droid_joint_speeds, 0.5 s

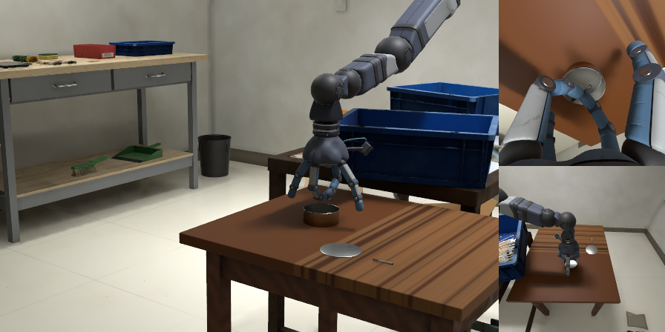R joints 6 48 37 -2 -84 -4, 530 -56 53, 0 0 -100, 100 0 0, 0, tips 0 -8 132, 89 0 145, 0 6 133, -90 0 145. Torso joints 341. Base. Camera 1843 753 484, -77 -60 -22, -62 79 0

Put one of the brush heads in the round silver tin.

[0.01, 0.02, -0.18, 0.03, 0.16, -0.04, 1.00, 0.000, -0.005, 0.002, 0.000, 0.000, 0.000, 0.000, 0.013, 0.010, 0.000, 0.000, 0.000, 0.000, -0.001, 0.000, 0.000]
